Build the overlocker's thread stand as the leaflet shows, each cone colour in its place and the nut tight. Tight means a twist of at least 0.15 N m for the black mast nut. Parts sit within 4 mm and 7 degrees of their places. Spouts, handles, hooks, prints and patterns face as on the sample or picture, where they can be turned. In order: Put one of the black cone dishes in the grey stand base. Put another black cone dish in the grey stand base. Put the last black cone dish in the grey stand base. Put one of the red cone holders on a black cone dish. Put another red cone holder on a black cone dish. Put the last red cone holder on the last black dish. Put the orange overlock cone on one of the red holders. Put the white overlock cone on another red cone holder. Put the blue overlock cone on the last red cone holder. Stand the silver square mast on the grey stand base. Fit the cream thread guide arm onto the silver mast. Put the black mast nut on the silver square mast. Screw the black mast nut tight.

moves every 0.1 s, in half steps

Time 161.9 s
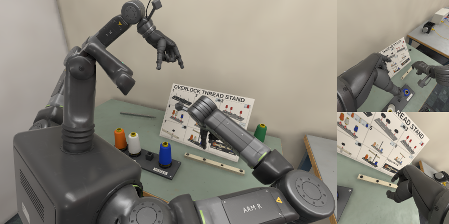C528 R541612393500600500565500576017t515524624i515569625m507543574r490540566l479539559e571587314 L504541418523585452423486437072t515512623i515394624m506456575r490460566l479461560e411543437

L512468430425508473500e485546527
L504452436416508475500e481548525
L495434446407506476500e479550525
L483420461400504478500e477552524
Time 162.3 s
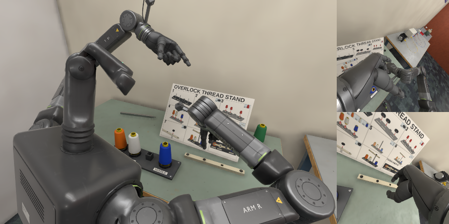C528 R541612393500600500565500576017t515524624i515569625m507543574r490540566l479539559e571587314 L506531403532540414416469455072t515512623i515394624m506456575r490460566l479461560e407552442

L475408479392502483500e477558524
L469400505386502488500e474558521
L463398534378504494500e471556518
L461406567372504498500e468556515
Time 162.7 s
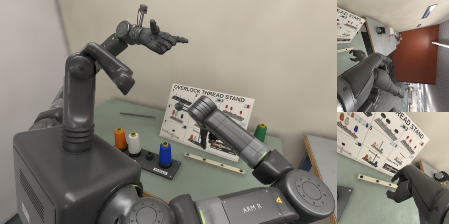C528 R541612393500600500565500576017t515524624i515569625m507543574r490540566l479539559e571587314 L501508403531464412412454488072t515512623i515394624m506456575r490460566l479461560e401563446

L460422596370506504500e467558512
L461440620367506507500e463560509
L463464639363508512500e463552505
L467490647362512516500
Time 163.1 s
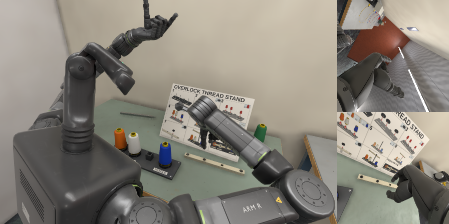C528 R541612393500600500565500576017t515524624i515569625m507543574r490540566l479539559e571587314 L493494429532408476415461535072t515512623i515394624m506456575r490460566l479461560e393574447

L468516643362514518500
L469536633360516517500
L467554613363518514500
L466570592362518510500
